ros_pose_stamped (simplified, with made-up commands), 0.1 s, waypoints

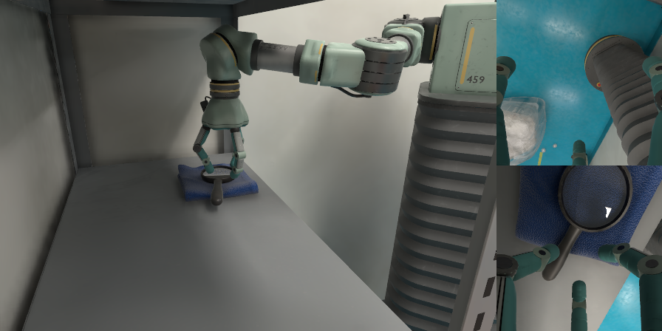R 488 -504 1019, 0 0 -100, -49 87 0, 50, tips 0 -34 147, 28 16 146, -29 16 147. L 418 142 1151, 0 0 -100, 0 -100 0, 142, tips 0 82 147, 71 -41 147, -71 -41 147. Camera 1093 -154 1275, -84 -42 -34, -44 90 0
right_pose: {position: {x: 0.4881, y: -0.5045, z: 1.0186}, orientation: {x: -0.251, y: 0.968, z: -0.001, w: 0.000}}
right_gripper: {position: 0.0500}
right_thumb: {thumb_x: 0.0000, thumb_y: -0.0337, thumb_z: 0.1468}
right_index: {index_x: 0.0280, index_y: 0.0164, index_z: 0.1463}
right_middle: {middle_x: -0.0285, middle_y: 0.0163, middle_z: 0.1467}
left_pose: {position: {x: 0.4183, y: 0.1415, z: 1.1512}, orientation: {x: 1.000, y: 0.002, z: -0.001, w: 0.000}}
left_gripper: {position: 0.1421}
left_thumb: {thumb_x: 0.0000, thumb_y: 0.0820, thumb_z: 0.1466}
left_index: {index_x: 0.0711, index_y: -0.0410, index_z: 0.1465}
left_middle: {middle_x: -0.0711, middle_y: -0.0410, middle_z: 0.1465}

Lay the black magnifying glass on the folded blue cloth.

right_pose: {position: {x: 0.4041, y: -0.5003, z: 1.0228}, orientation: {x: -0.165, y: 0.986, z: -0.002, w: 0.001}}
right_gripper: {position: 0.0518}
right_thumb: {thumb_x: 0.0000, thumb_y: -0.0343, thumb_z: 0.1469}
right_index: {index_x: 0.0290, index_y: 0.0170, index_z: 0.1464}
right_middle: {middle_x: -0.0296, middle_y: 0.0169, middle_z: 0.1469}
left_pose: {position: {x: 0.4182, y: 0.1417, z: 1.1513}, orientation: {x: 1.000, y: 0.002, z: -0.001, w: 0.000}}
